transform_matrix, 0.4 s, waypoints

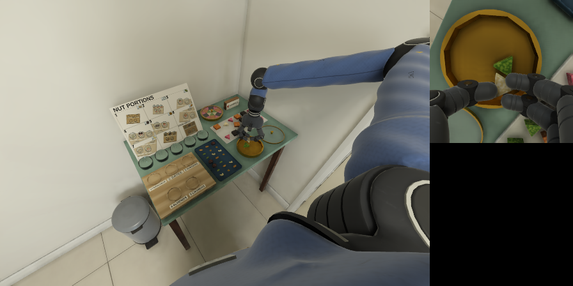R 618 -531 845, 0 0 -100, 79 61 0, 7, tips 0 -17 159, 15 14 161, -15 11 160. Base. Camera 124 -47 1541, 59 -32 -74, -47 -88 0
matrix: -0.614 0.789 -0.002 0.618 0.789 0.614 -0.003 -0.531 -0.001 -0.003 -1.000 0.845; gripper: 0.007; thumb: 0.000 -0.017 0.159; index: 0.015 0.014 0.161; middle: -0.015 0.011 0.160
base: 0.000 0.000 0.000

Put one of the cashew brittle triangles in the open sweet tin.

matrix: -0.612 0.791 -0.009 0.611 0.791 0.612 0.003 -0.532 0.008 -0.006 -1.000 0.840; gripper: 0.000; thumb: 0.000 -0.014 0.157; index: 0.015 0.011 0.159; middle: -0.015 0.009 0.159
